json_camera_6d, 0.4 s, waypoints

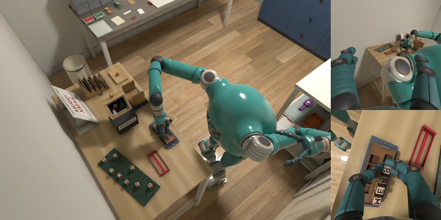R -2 138 1334, 20 83 52, -53 54 -65, 6, tips 0 -13 145, 12 6 144, -12 16 147. L 508 161 992, -99 8 9, -2 -83 56, 126, tips 0 75 145, 12 -74 147, -12 -74 147. Base. Camera 1245, -3 -55 -84
{"right": {"position": [-0.002, 0.138, 1.334], "rotation": [0.823, 0.148, -0.548, -0.532, 0.541, -0.651], "gripper": 0.006, "thumb": [0.000, -0.013, 0.145], "index": [0.012, 0.006, 0.144], "middle": [-0.012, 0.016, 0.147]}, "left": {"position": [0.508, 0.161, 0.992], "rotation": [-0.123, -0.557, -0.821, -0.017, -0.826, 0.563], "gripper": 0.126, "thumb": [0.000, 0.075, 0.145], "index": [0.012, -0.074, 0.147], "middle": [-0.012, -0.074, 0.147]}, "base": [0.000, 0.000, 0.000]}

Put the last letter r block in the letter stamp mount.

{"right": {"position": [-0.002, 0.138, 1.335], "rotation": [0.824, 0.147, -0.547, -0.531, 0.539, -0.654], "gripper": 0.006, "thumb": [0.000, -0.014, 0.145], "index": [0.012, 0.007, 0.144], "middle": [-0.012, 0.017, 0.147]}, "left": {"position": [0.508, 0.161, 0.992], "rotation": [-0.122, -0.557, -0.821, -0.017, -0.826, 0.563], "gripper": 0.126, "thumb": [0.000, 0.075, 0.145], "index": [0.012, -0.074, 0.147], "middle": [-0.012, -0.074, 0.147]}, "base": [0.000, 0.000, 0.000]}
